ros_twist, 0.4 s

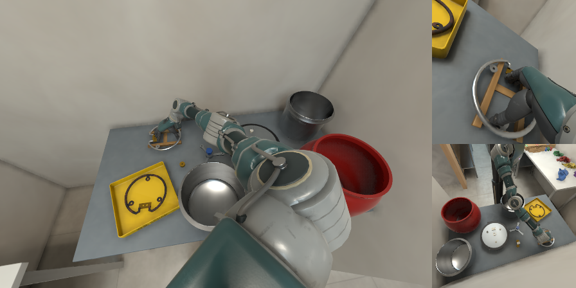R 642 -267 17, -7 7 -99, 67 74 1, 91, tips 15 -2 125, 21 105 124, 5 103 126, -12 107 122, -28 104 103. Base. Head -48 56. Camera 101 -57 734, 37 -41 -83, -74 -67 0

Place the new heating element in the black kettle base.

twist: {linear: {x: 0.002, y: -0.003, z: 0.012}, angular: {x: -0.01, y: -0.05, z: 0.00}}
gripper: {position: 0.096}
thumb: {thumb_x: 0.002, thumb_y: -0.015, thumb_z: -0.009}
index: {index_x: 0.000, index_y: 0.000, index_z: 0.000}
middle: {middle_x: 0.000, middle_y: 0.007, middle_z: -0.003}
ring: {ring_x: 0.000, ring_y: 0.000, ring_z: 0.000}
little: {little_x: 0.000, little_y: 0.000, little_z: 0.000}
cmd_vel: {linear: {x: 0.000, y: 0.000}, angular: {z: 0.000}}
head: {pan: 0.00, tilt: 0.00}
